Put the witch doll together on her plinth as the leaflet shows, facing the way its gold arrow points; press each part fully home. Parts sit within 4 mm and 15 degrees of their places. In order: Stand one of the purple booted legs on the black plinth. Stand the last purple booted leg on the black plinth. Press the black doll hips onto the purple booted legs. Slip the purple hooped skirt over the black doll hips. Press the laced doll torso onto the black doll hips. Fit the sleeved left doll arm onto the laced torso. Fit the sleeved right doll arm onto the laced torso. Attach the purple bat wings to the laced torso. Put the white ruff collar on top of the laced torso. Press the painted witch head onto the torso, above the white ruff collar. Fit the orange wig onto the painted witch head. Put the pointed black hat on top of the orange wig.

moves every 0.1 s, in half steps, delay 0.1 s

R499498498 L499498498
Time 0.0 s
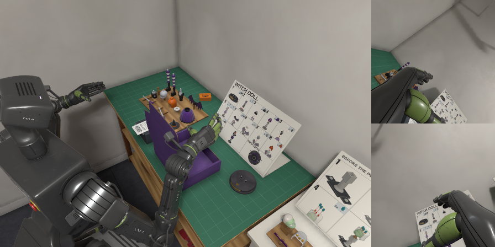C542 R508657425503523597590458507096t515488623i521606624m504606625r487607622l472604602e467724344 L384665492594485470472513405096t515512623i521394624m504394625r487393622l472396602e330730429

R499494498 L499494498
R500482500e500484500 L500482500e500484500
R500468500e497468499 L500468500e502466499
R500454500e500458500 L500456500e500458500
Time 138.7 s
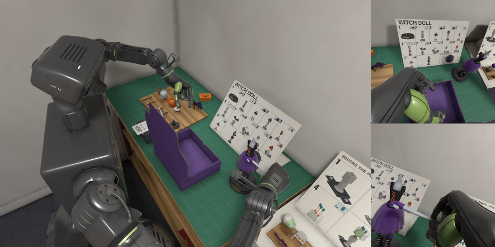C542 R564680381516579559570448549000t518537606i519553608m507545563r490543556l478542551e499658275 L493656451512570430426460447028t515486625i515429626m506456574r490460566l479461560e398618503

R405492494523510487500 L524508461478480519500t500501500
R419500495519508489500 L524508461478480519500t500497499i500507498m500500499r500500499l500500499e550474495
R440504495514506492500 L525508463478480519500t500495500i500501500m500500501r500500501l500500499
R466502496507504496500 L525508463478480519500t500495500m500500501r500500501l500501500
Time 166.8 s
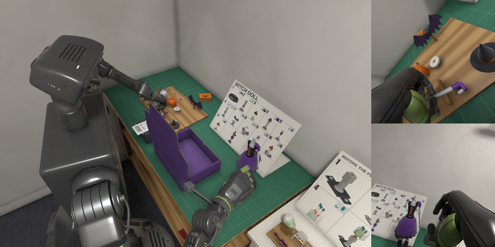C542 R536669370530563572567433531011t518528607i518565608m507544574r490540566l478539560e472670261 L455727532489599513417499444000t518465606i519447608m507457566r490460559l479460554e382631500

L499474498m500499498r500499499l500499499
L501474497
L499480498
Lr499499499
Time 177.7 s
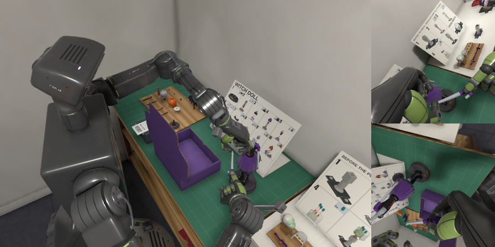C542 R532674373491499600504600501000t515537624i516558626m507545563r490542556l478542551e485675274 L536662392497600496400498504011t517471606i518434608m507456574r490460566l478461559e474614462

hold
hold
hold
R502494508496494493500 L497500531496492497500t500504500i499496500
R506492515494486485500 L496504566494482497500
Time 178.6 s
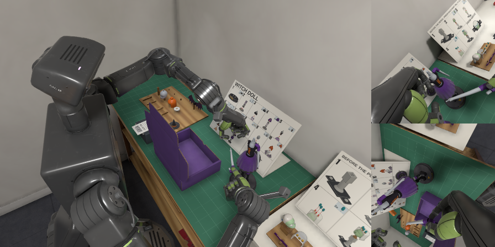C542 R534672377478508597518598496000t515537624i516558626m507545563r490542556l478542551e492673279 L537662411502599489401501487017t517475606i517430608m507456574r490460566l478461559e465617476

R512484521488478475500 L496508608486468492500
R512484521488478475500 L497508609484468493500
R512486521488478475500 L497508609484470493500
R510486522486476476500 L497508609487470493500e442518539
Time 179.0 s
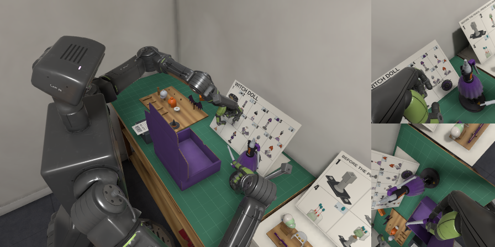C542 R537670382464522591538592492000t515537624i516558626m507545563r490542556l478542551e500669287 L537664434513597479407504463017t517476606i517430608m507456574r490460566l478461559e452622489

R511484524486476476500e533478539 L497508609487468493500e445512533
R513484523488478475500 L499508608486468492500e447510528
R508488523488478475500 L496512608486468492500
R510480522488478475500 L498504607486468492500
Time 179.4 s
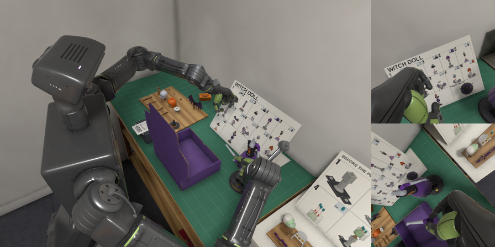C542 R539668387454538580556583492000t515537624i516558626m507545563r490542556l478542551e507665294 L537666458523593473419503442017t517476606i517430608m507456574r490460566l478461559e439625496

R510486522488478475500 L497508605487470493500
R511486524488476475500 L498508602487470493500
R511484524488478475500 L497508584490474494500
R510484522488478475500 L497504561493482495500e489502504
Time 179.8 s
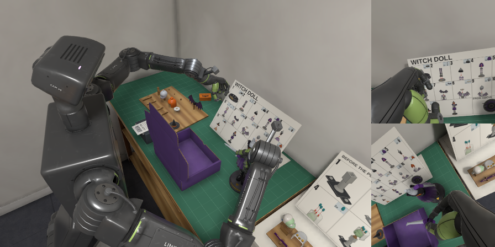C542 R542666391450555567572570497000t515537624i516558626m507545563r490542556l478542551e512659302 L537668482535588470435500424017t517476606i517430608m507456574r490460566l478461559e430629500

R509486520488478475500 L499500531
R509484520489478476500 L499496507
R508484523488476475500 L498498497500498500500
R508486523488476475500
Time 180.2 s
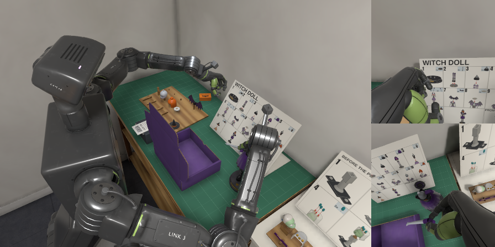C542 R544663396451570552583555505000t515537624i516558626m507545563r490542556l478542551e516653309 L538669491540587470441499419017t517476606i517430608m507456574r490460566l478461559e428629501

R507486521488478475500
R509486520488478475500
R507486521488478475500
R507486521489478476500
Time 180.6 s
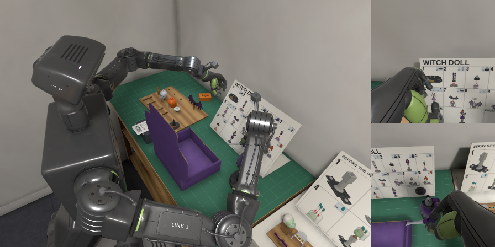C542 R547661401458583537591539517000t515537624i516558626m507545563r490542556l478542551e519647315 L538669491540586470442498419017t517476606i517430608m507456574r490460566l478461559e428629501

R507486521489478476500t503511497r500501500
R507488521488478475500
R506486522488476475500
R505486520488476475500
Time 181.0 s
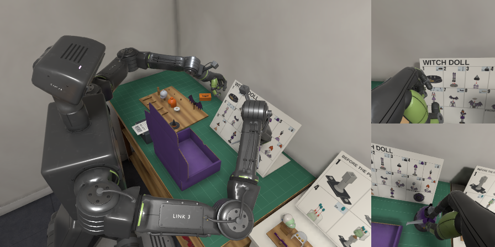C542 R549659406469593522592524530000t516537625i516558626m507545563r490543556l478542551e520642321 L537669491540586470442499419017t517476606i517430608m507456574r490460566l478461559e428629501

R506488519488478475500t501510496
R506488519488478475500
R506488519488476475500
R506490519489478476500
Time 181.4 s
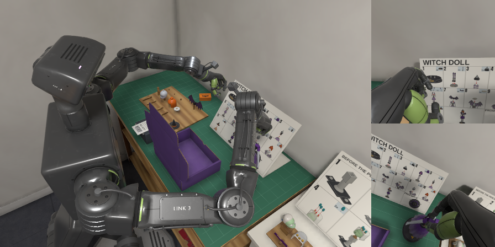C542 R552657410485598508589510545000t516537624i516558626m507545563r490543556l478542551e520638326 L537669491540586470442499419017t517476606i517430608m507456574r490460566l478461559e428629501

R506504519490480478500
R506520515491482480500t500510497i502489496
R502534508496488489500
R498540501500496496500
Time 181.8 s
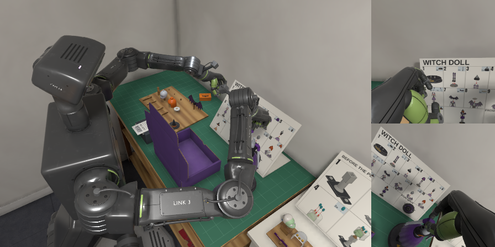C542 R554658415501600499581500558000t516537624i516558626m507545563r490543556l478542551e520637329 L537669491540586470442499419017t517476606i517430608m507456574r490460566l478461559e428629501

R500528496
hold
hold
hold
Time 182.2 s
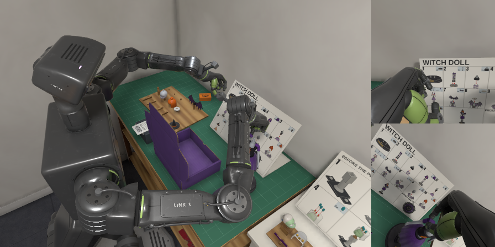C542 R554664415503600498580498560000t516536624i516558625m507545563r490543556l478542551e520640329 L538669491540586470442499419017t517476606i517430608m507456574r490460566l478461559e428629501

hold
hold
L500496496
R499498494 L499496494
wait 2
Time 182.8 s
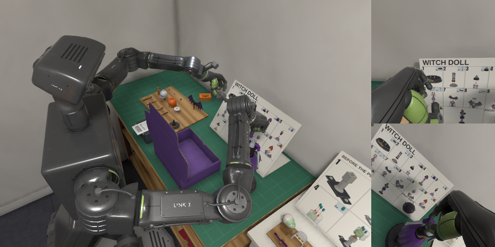C542 R554664415503600498580498560000t516536624i516558625m507545563r490543556l478542551e520640328 L538669490540586470442499419017t517476606i517430608m507456574r490460566l478461559e428629501

hold
R495498496501496497500
R493500495501492497500
R493504492501494497500
R494506494
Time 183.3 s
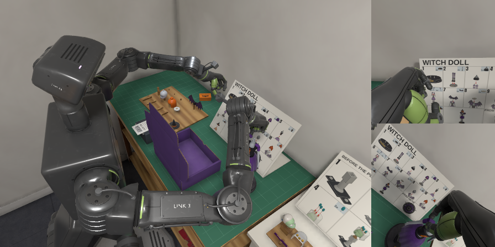C542 R554664414504600499578498562000t516536624i516558625m507545563r490543556l478542551e520641327 L538669490540586470442499419017t517476606i517430608m507456574r490460566l478461559e428629501

R496510497500498500500
R499510498
R498506497
hold
